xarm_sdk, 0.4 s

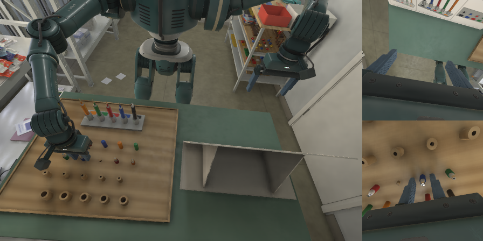R 612 -221 833, 0 -1 -100, 1 -100 1, 32. L 393 396 1043, 0 0 -100, 0 -100 0, 110. Base. Camera 842 98 1420, -60 3 -80, -7 99 9
right.set_servo_cartesian([611.6, -220.8, 833.0, 179.5, 0.2, 0.6])
right.set_gripper_position(247)
left.set_servo_cartesian([393.2, 396.2, 1043.1, -180.0, 0.0, 0.0])
left.set_gripper_position(850)
base.move(0.0, 0.0, 0.0)

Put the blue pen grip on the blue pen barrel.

right.set_servo_cartesian([611.8, -221.4, 825.9, 179.7, 0.3, 0.6])
left.set_servo_cartesian([393.1, 396.2, 1043.2, -180.0, 0.0, 0.0])
base.move(0.0, -0.1, 0.0)
